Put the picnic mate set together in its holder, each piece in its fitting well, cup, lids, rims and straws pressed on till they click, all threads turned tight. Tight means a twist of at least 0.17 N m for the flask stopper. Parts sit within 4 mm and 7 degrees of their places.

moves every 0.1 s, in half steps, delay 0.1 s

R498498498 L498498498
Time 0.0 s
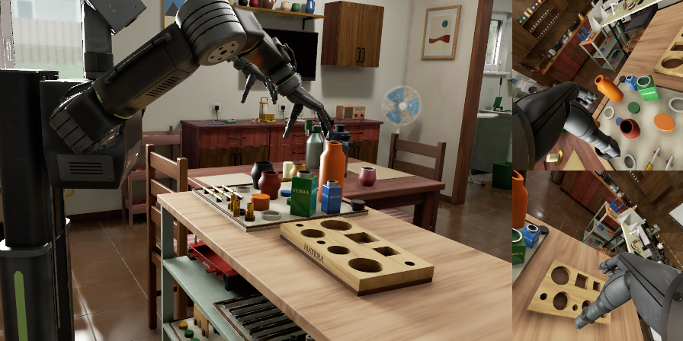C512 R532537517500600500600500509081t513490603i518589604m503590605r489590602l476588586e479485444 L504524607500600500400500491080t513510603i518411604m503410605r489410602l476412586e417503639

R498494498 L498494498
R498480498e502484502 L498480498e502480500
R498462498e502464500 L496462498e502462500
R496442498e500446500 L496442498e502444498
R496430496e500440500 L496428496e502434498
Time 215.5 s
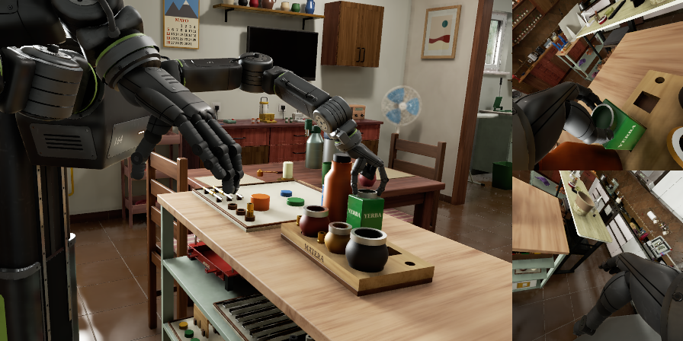C512 R481530365502600501595498470081t513483600i517592603m503595602r490596599l476593582e384497359 L569569510499600496400498492042t513489605i520434605m505434605r491465547l481465542e499502565

Ri501503498 L494512496
L496512498
L496512502
L498508502
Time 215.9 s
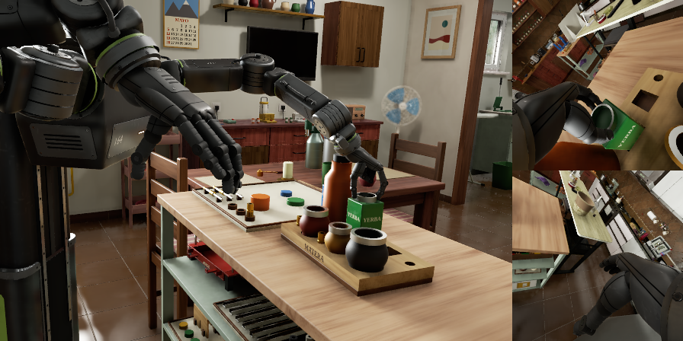C512 R481530365502600501595499470081t513483600i518595601m503595602r490596599l476593582e384497359 L569571509499600498400499492042t513489605i520434605m505434605r491465547l481465542e500503564

L498506502
hold
hold
L498498502
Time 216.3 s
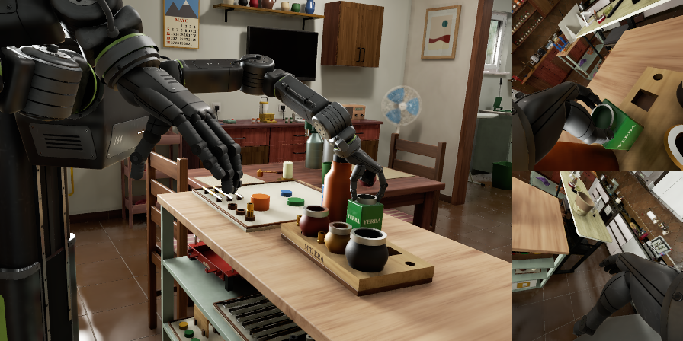C512 R481530365502600501595498470081t513483600i518595601m503595602r490596599l476593582e384497359 L569572509499600498400499492042t514489605i520434605m505434605r491465547l481465542e500503564

hold
hold
L498498504
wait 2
Lt500484497i499508499m500508498r500499500
L498500502t500495500i499503500m500503500
L498500502500502500500t500501500i500499500m500499500r500501500
Lt500501500i500499500r500501500
Lt500501500i500498500m500498500
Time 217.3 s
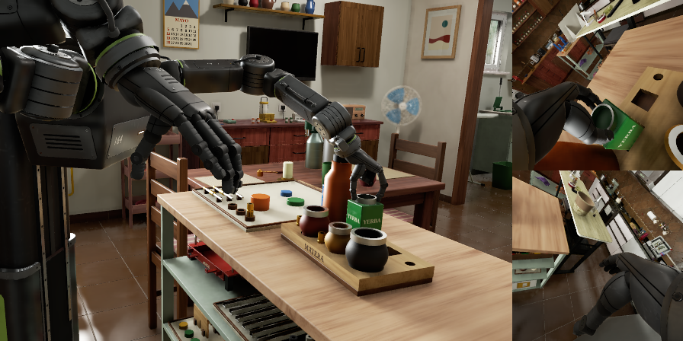C512 R481530365502600501595498470081t513483600i518595601m503595602r490596599l476593582e384497359 L569572509499600498400499492044t513491605i520434605m505433605r491464547l481465542e500503564

L496496502498502500500t500502500i500498500m500498500
L496478502t500505500i500494500m500494500r500500501l500500501
L498454502t499510500i500488500m500488500r500501503l501502502
L498420504t499514500i499484500m500485500r500499504l500501503
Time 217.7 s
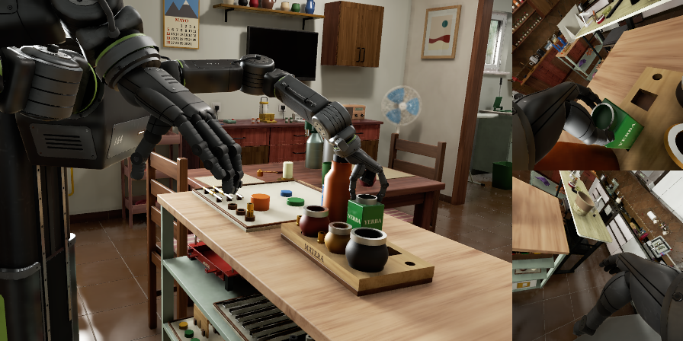C512 R481530365502600501595499470081t513483600i518595601m503595602r490596599l476593582e384497359 L569571509499600498400499493050t514493605i520430605m505430605r491465547l481465543e500503565

L497390508500500500500t499513499i499488500m500486500r500501505l501502505
L490372521500496500500i500493499e478440522
L483366541500492500500r500500502l500500503
L470392574502486500500i500499500m500499500r500500502l500500501
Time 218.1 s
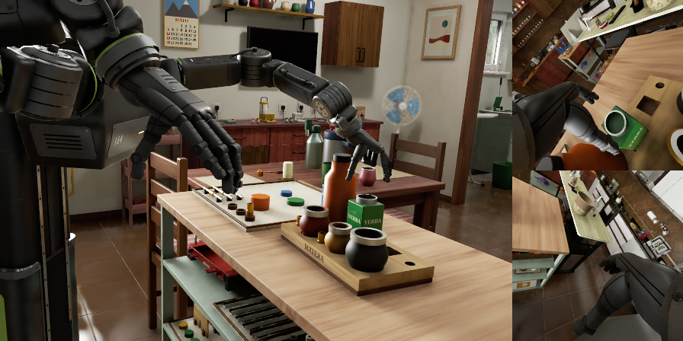C512 R481530365502600501595499470081t513483600i518595601m503595602r490596599l476593582e384496359 L569555511499600497400499492080t512507604i520414605m506413606r492466553l482467548e496495569

L459426607502480500500l500500502
L453466631502474500500r500500502
L448496644500472500500e427508590
L448520648500470500500r500500501e423518588
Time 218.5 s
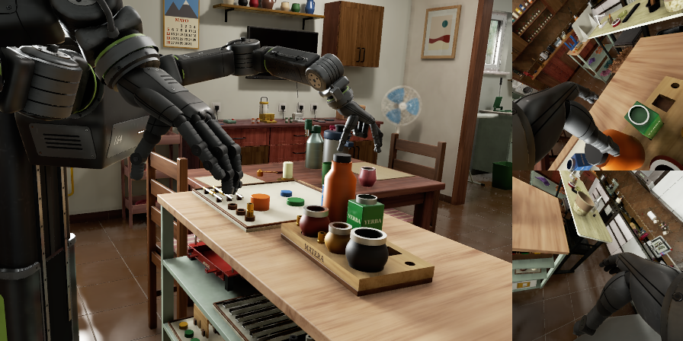C512 R481530365502600501595499470081t513483600i518595601m503595602r490596599l476593582e384496359 L564544523500600498401500484080t512508604i520413605m506413606r492466554l482467549e490492577

L446534646502472502500
L446542644502472502500
L446548642502472502500
L447552640502472500500
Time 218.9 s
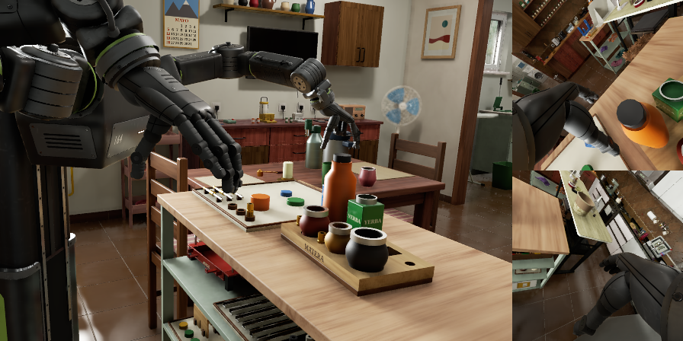C512 R481530366502600501595498470081t513483600i518595601m503595602r490596599l476593582e384496359 L557547545500600498405500469080t512508604i520413605m506413606r492466555l482467550e478495590

L447558640502472500500
L447560638502472500500
L447564636502472500500
L449568634502472500500
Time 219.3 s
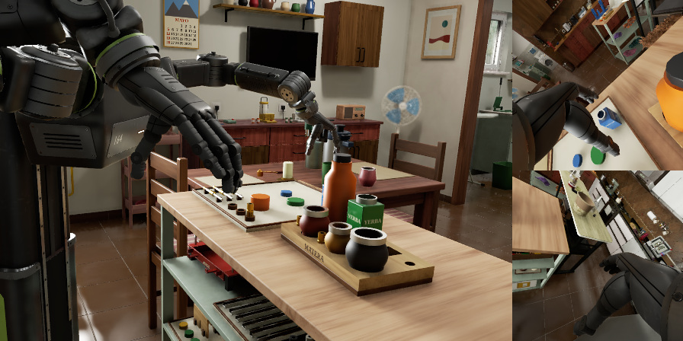C512 R481530366502600501595498470081t513483600i518595601m503595602r490596599l476593582e384496359 L549556566500600499410500456080t512508604i520413605m506413606r492466555l482467550e465502600

L449572630502474500500
L452580627502474500500
L454590617502476500500
L462604597502480500500
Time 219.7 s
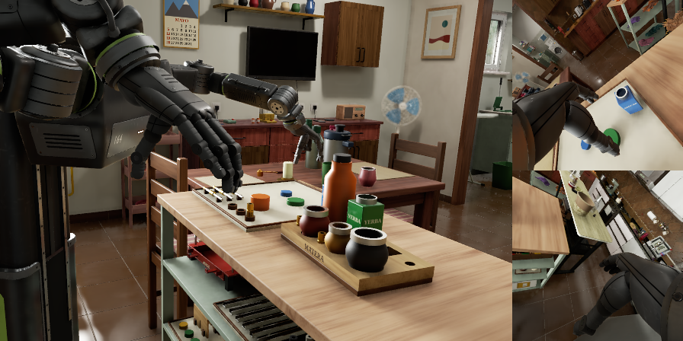C512 R481530366502600501595498470081t513483600i518595601m503595602r490596599l476593582e384496359 L542566586500600499417500444080t512508604i520413605m506413606r492466555l482467550e454508605

L470614574500484500500
L480608545
L488594523
L493566509
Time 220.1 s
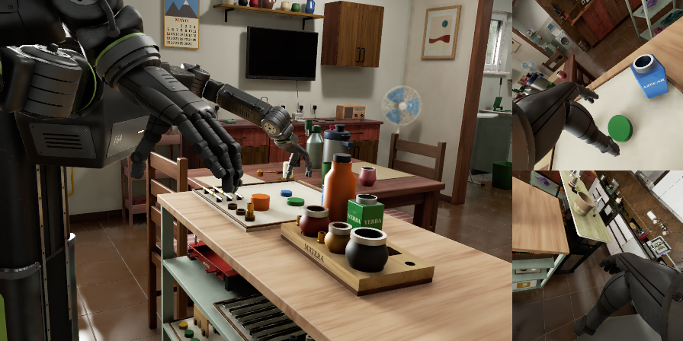C512 R481530366502600501595498470081t513483600i518595601m503595602r490596599l476593582e384496359 L537583599500600499423500436080t512508604i520413605m506413606r492466555l482467550e451511606

L496540504
hold
hold
hold
